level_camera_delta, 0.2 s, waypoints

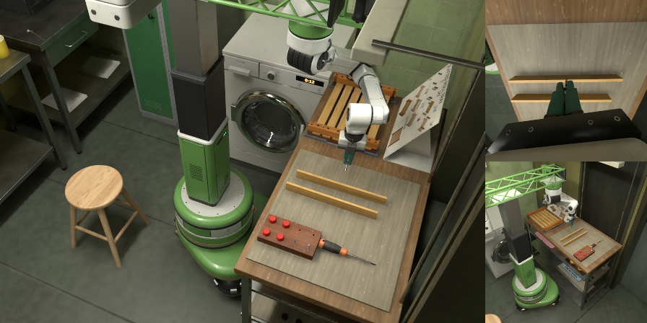R 383 1298 1207, 0 100 0, 97 0 -25, 7. Base. Camera 2311, -1 73 68, 100 1 0

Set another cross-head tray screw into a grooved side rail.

R514499527500467500493 B500500500
